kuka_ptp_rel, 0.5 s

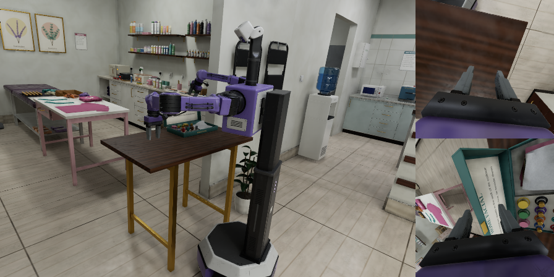R joints 105 55 80 72 -76 -81 -27, 684 -431 261, 49 -13 -86, -80 32 -50, 60. L joints 96 61 77 105 -59 -98 58, 495 280 123, 0 0 -100, 28 96 0, 49. Torso joints 772. Base. Camera -396 1362 579, 43 -85 -31, -88 -47 7

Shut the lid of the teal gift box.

R: PTP_REL {A1 -0.66, A2 -2.21, A3 0.08, A4 -4.13, A5 0.33, A6 1.55, A7 -6.40}
R: GRIP(62.5)
